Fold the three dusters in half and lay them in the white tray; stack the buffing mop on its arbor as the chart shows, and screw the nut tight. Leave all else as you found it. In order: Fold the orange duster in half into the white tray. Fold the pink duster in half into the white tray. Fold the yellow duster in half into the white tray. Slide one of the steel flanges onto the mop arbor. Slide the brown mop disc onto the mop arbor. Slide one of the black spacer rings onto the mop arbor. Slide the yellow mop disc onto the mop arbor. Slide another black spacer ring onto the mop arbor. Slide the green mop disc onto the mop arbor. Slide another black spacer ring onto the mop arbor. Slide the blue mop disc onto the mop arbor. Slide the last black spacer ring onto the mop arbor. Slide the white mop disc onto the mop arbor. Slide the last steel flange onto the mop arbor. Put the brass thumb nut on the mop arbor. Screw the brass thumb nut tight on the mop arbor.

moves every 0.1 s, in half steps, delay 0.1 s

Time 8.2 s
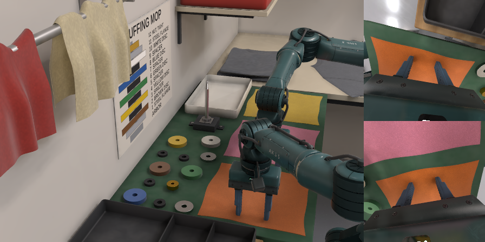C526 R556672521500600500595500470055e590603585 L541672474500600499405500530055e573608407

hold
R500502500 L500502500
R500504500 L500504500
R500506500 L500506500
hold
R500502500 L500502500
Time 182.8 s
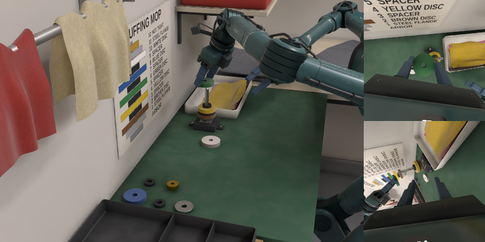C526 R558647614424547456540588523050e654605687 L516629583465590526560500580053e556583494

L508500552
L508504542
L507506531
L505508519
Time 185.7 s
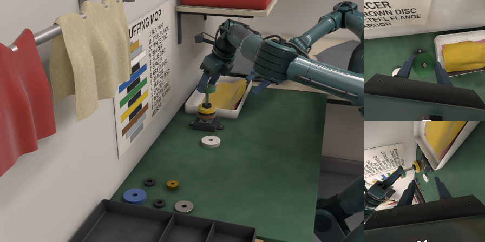C526 R558647614424547456540588523050e654606687 L519639595465590527561500579053e555587507

L500536500
L500532500
L500528500
L500524498
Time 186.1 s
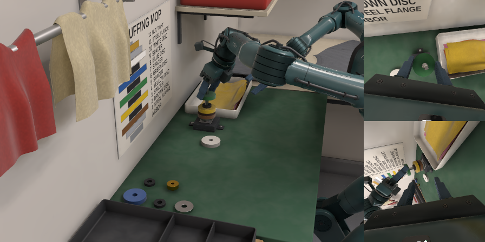C526 R558647614424547456540588523050e654606687 L519646595465590527561500579053e554591507

L500518498
L500514500
L500512500
L500510500
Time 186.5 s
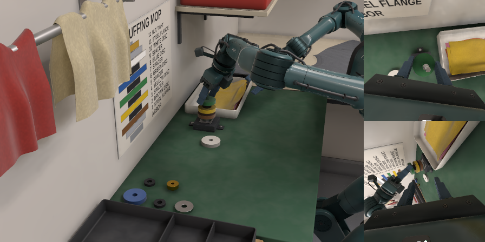C526 R558647614424547456540588523050e654606687 L519650595465590527561500579053e553593507

L500506500
L500504500
hold
hold
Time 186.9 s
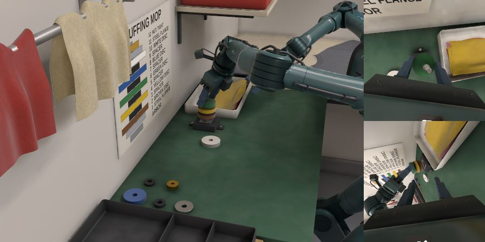C526 R558647614424547456540588523050e654606687 L519652595465590527561500579053e553594507

hold
L500502500500500500520
hold
L500500500
hold
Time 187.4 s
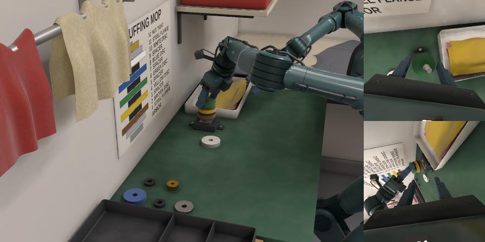C526 R558648614424547456540588523050e654606687 L519652595465590527561500579070e553594507

hold
hold
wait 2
L505488497
L511478492e503480490
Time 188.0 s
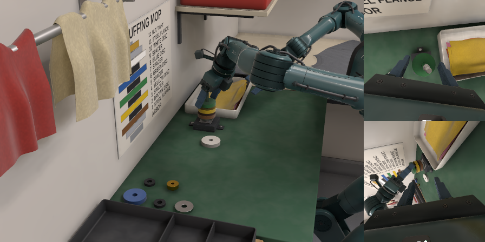C526 R558647614424547456540588523050e654606687 L519652595465590527561500579073e553594507

L525470482e505472479
L538468476
L541474470
L533480467500498498497
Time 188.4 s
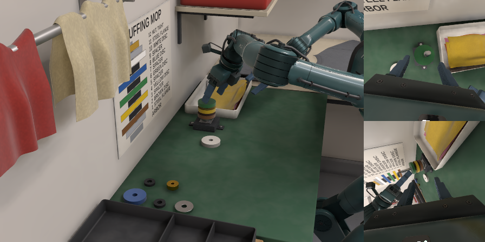C526 R558648614424547456540588523050e654605687 L525645591465590527561500579073e554589503

L512492461500492498496
L491502454500486500500
L478510444498484500497
L473512437498484500500e505502454
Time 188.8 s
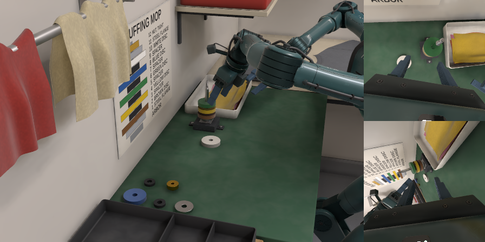C526 R558648614424547455540588523050e654605687 L527644582463590525555500583066e555587495

L472514435500484500497e507502453
L472514435500484500500e507506453
L471516437500486500497e507510455
L469516441500490500500e509510457
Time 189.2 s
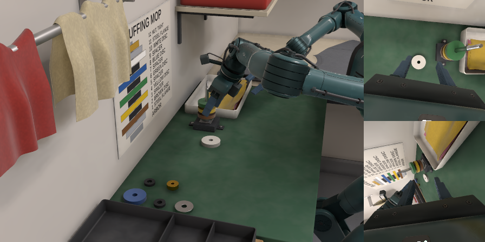C526 R558647614424547456540588523050e654605687 L520647568461590520545500589060e556588485

L467516440500492500497
L463514440500492500500
L459516439500490500497
L457518439498490500500
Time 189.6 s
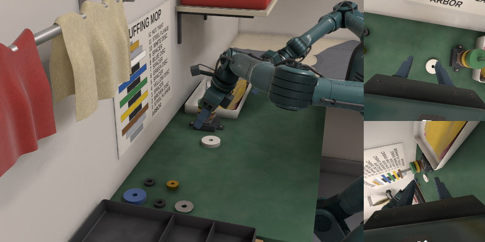C526 R558647614424547456540588523050e654606687 L513650555459590518539500592054e558591475

L455520438498492500497
L453518438500492500500
L451518438500490500497e510510473
L451518440500490500500e507510481
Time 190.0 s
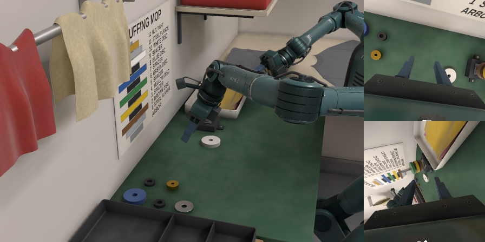C526 R558647614424547456540588523050e654606687 L503655541459590514533500594048e560595468

L450518442500492500497e507512483
L452520444500492500500
L454516446500490500500
L455514451500490500500
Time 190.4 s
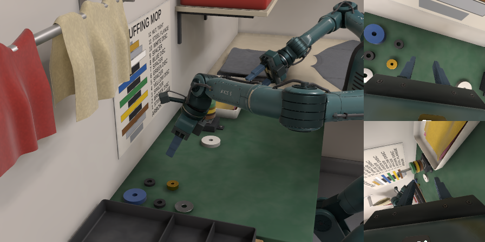C526 R558647614424547456540588523050e654606687 L492659528458590511526500596045e562598464

L457514453500490502500
L460514457500492502500
L466514460500492500500
L469512465500490500500
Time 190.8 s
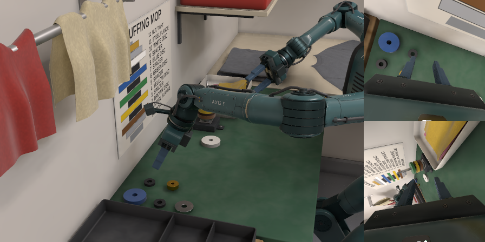C526 R558647614424547456540588523050e654606687 L483662518457590509520500598045e562601463

L474508472500490502500
L479506479500492502500e495498507
L484504485500492500500
L489502490500492500500
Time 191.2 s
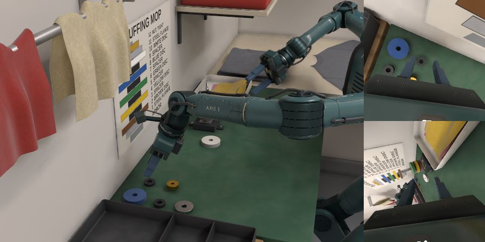C526 R558647614424547456540588523050e654605687 L478664512456590506513500599045e561602464

L497502495500494500500
hold
L500500500
hold
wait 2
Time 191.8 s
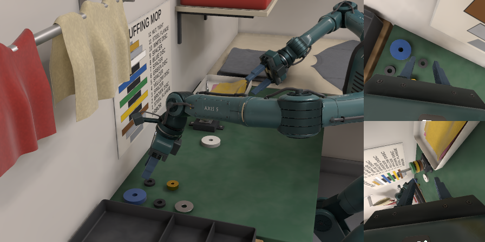C526 R558647614424547456540588523050e654605687 L477664511456590504510500600045e561602465

L500512500
L500524500500500500497
L500526500
L500522500
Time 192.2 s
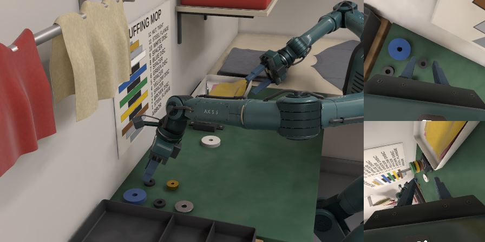C526 R558647614424547456540588523050e654605687 L477667511457590504510500600042e560603465

L500518500
L500516500500500500497
L498514500
L498510500
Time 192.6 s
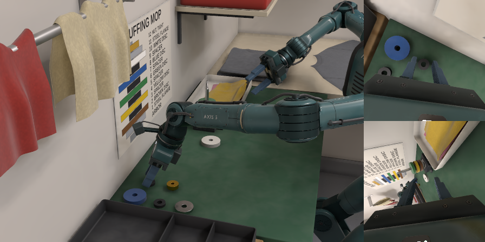C526 R558647614424547456540588523050e654605687 L477671511456590504510500600039e560605465

L500504500
hold
hold
L500500498500500500497
L500500500500500500496
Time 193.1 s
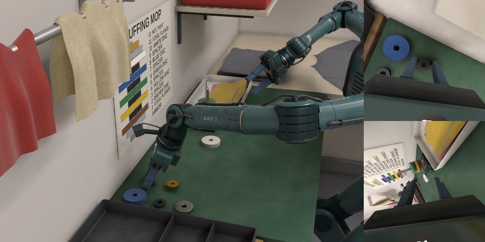C526 R558647614424547456540588523050e654605687 L477672511456590504510500600039e560605465

L500500500
L500500500500500500497
hold
L500500500500500500497
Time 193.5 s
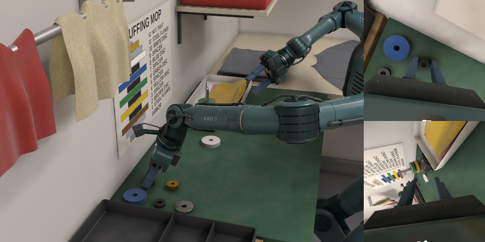C526 R558647614424547456540588523050e654605687 L477672511456590504510500600032e560605465

hold
L500500500500500500497
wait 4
L500486500
L500470500
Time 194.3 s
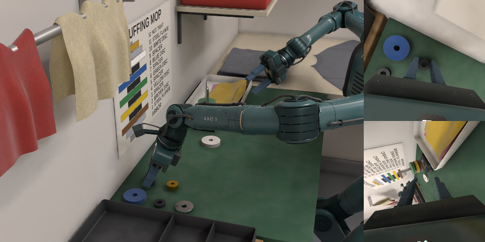C526 R558647614424547456540588523050e654605687 L477672511456590504510500600029e560605465

L500464500
L502466502
L503466507500506500500
L506466511500510500500
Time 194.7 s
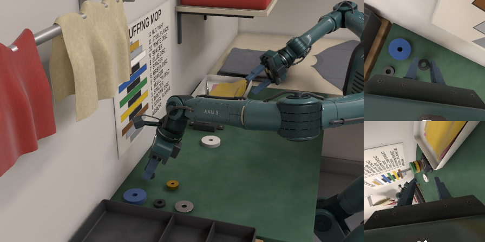C526 R558647614424547456540588523050e654605687 L477665511456590504510500600029e561603464

L513468520500512500500e504480499
L518466529500512500500
L522466538500512500500
L528466545500512500500
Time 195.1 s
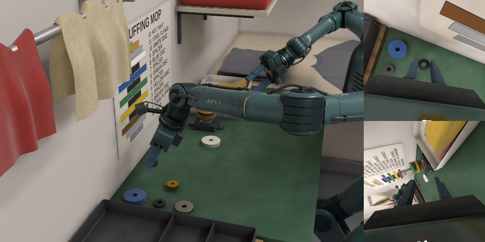C526 R558647614424547456540588523050e654606687 L479658515457590508518500598029e561599464

L532466554500512500500
L536468558500512500500
L539468563500514498500
L540468567500512498500e495476521
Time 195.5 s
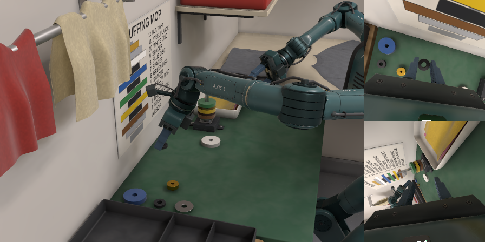C526 R558647614424547456540588523050e654606687 L486651526457590512527500596029e561596465

L540468569500512500500
L542468571500512500500
L542472571500512500500
L541472573500512500500
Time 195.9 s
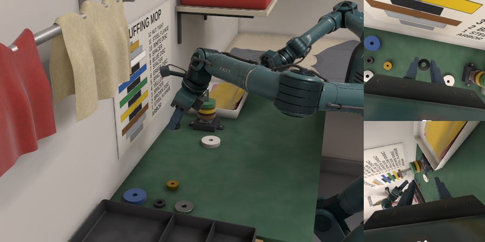C526 R558647614424547456540588523050e654605687 L495643542459590516536500593029e560592470

L540472571500514500500e492476539
L538472571500514500500
L534476568500512500500
L533476564500512498500
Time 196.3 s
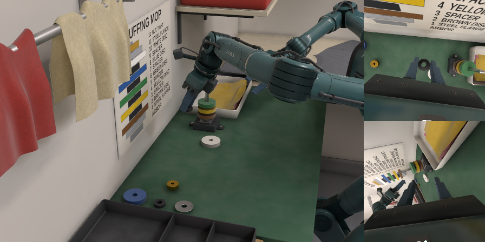C526 R558647614424547456540588523050e654605687 L504637557460590520545500589029e558587479

L531476563500512498500
L529476563500512500500e497484544
L529478563500512500500e499482544
L529478563500512500500e499486544
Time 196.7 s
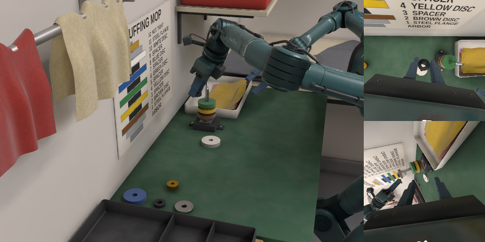C526 R558647614424547456540588523050e654605687 L511632571463590523553500585029e557584488

L525484561502512500500e499490544
L521490558502512500500
L516496553500508500500
L514500551
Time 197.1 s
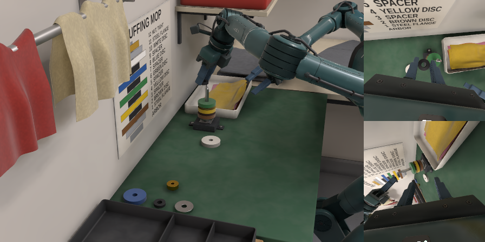C526 R558647614424547456540588523050e654605687 L516629585465590527560500580029e557582498

L510504542
L505506533
L503508521
L502510510
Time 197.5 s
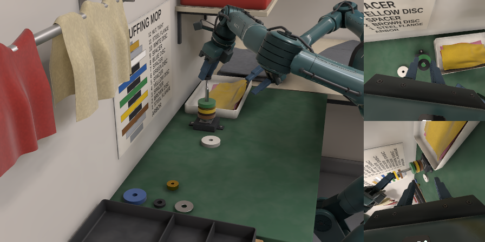C526 R558647614424547456540588523050e654605687 L518629594466590527561500579029e556582506

hold
hold
hold
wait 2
L500504500
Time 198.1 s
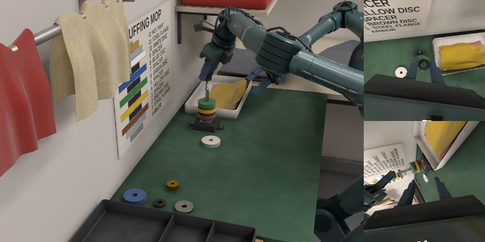C526 R558647614424547456540588523050e654605687 L519631595466590527561500579029e556583508

L500508500
L500512500
L500514500
L500518500
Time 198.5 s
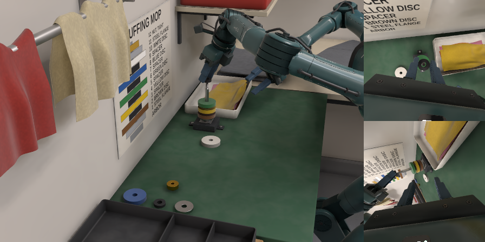C526 R558647614424547456540588523050e654605687 L519632595466590527561500579029e556584508

L500522500
L500522500
L500518500e500500500
L500512500
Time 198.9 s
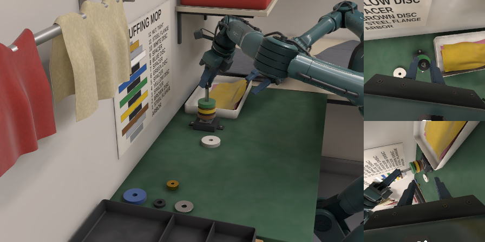C526 R558647614424547456540588523050e654605687 L519637595466590527561500579029e555586507

L502508500
L502508500
L500508500
L500506500
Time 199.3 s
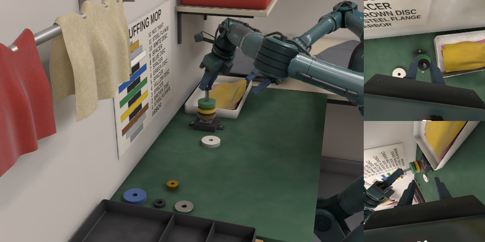C526 R558647614424547456540588523050e654605687 L519639595466590527561500579029e555586507

L500504500
hold
L500502500
hold
hold
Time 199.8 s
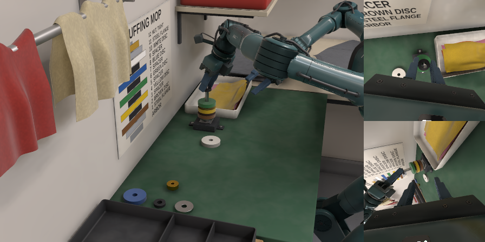C526 R558647614424547456540588523050e654605687 L519640595466590527561500579029e555586507

L500514500
L500528500
L500530500
L500526500
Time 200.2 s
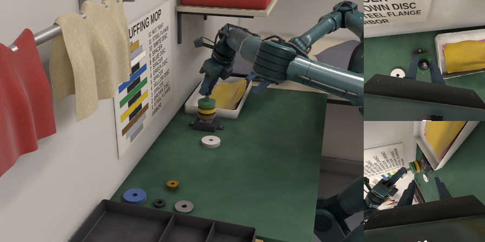C526 R558648614424547456540588523050e654605687 L519644595466590527561500579029e555588507

L500522498
L500518500
L500512500
L500508500
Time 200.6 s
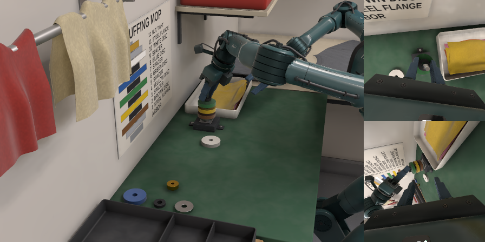C526 R558647614424547456540588523050e654605687 L519648595466590527561500579029e554590507

L500506500
L500504500
hold
hold
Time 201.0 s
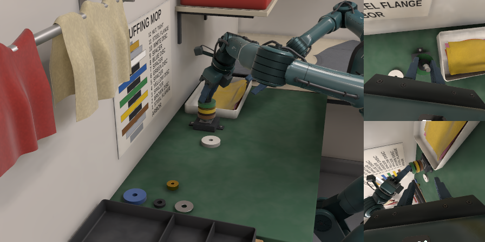C526 R558647614424547456540588523050e654605687 L519649595466590527561500579029e554591507

hold
L500500500500500500516
hold
hold
hold
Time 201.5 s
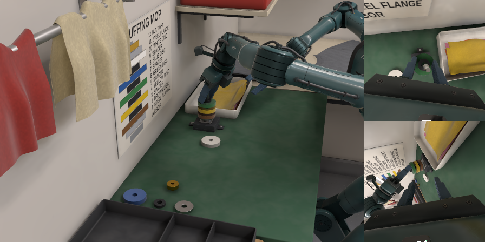C526 R558647614424547456540588523050e654605687 L519649595466590527561500579044e554591507

hold
hold
L505488497
L511476492
L527470484
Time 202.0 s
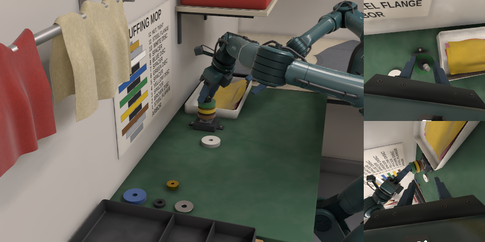C526 R558648614424547456540588523050e654605687 L519648595466590527561500579045e554590507

L538470476e509470471
L539474468
L532480464500498500509
L512490461500492500500
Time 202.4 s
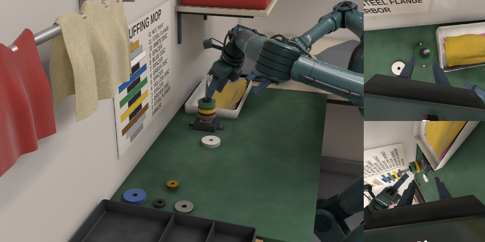C526 R558647614424547455540588523050e654605687 L526642590465590527561500579045e555585501

L493502456498488500516
L480510446498484500500
L473514437500484500510
L472514433500484500500e506504450
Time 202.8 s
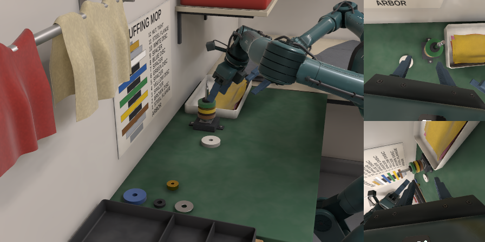C526 R558647614424547455540588523050e654605687 L526642580463590524554500584064e556584493

L472514433500484500500e507504453
L471514437500486500500e509506453
L471516439500490498500e509510455
L467514438500492500500
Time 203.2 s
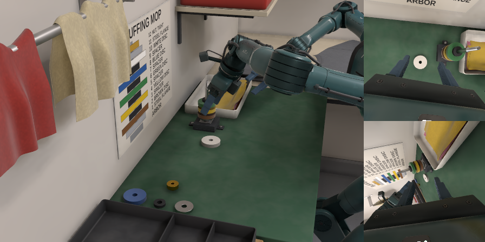C526 R558647614424547455540588523050e654605687 L520645566460590520544500590073e558586482

L465514436500494500500
L462518433498494500500
L458518433498492500500
L455518434500492500500
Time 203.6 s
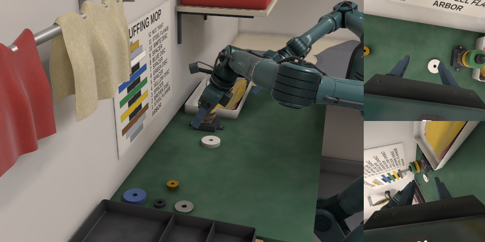C526 R558647614424547456540588523050e654605687 L512648552460590517540500592073e560589472

L454518432500492500500e514514464
L452518432500492500500e513512470
L450516434500492500500e510514475
L450520434500492500500e510514477
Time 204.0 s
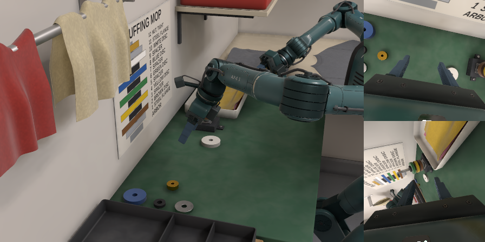C526 R558647614424547456540588523050e654605687 L502652537459590515534500594073e563593464

L450518434500492502500
L452518434500492502500
L451518438500492500500
L453516440500492500500
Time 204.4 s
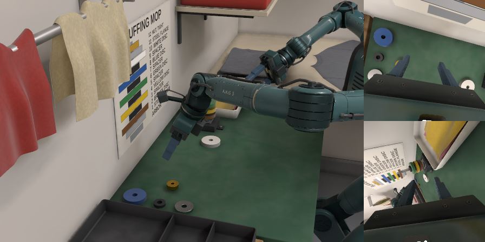C526 R558647614424547456540588523050e654605687 L491656522458590512528500596073e564597460

L454516442500492500500
L456514447500492500500
L457516449500492502500
L461514453500492502500e495508505
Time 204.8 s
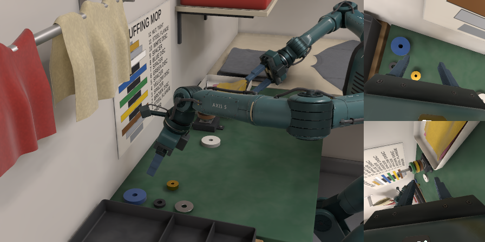C526 R558647614424547456540588523050e654605687 L481660510458590510523500597073e564600459

L464512456500492500500e495502509
L467510463500494500500
L471510467500494502500
L476508472500492502500
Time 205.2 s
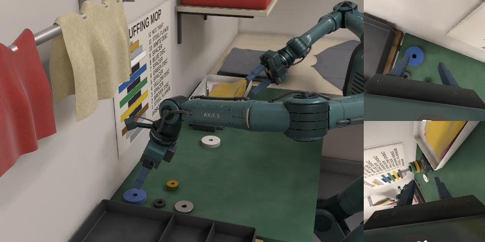C526 R558648614424547456540588523050e654606687 L473663500457590508517500598073e563602461

L481506477500492500500
L486502486500492500500
L491502491498492500500
L497502495
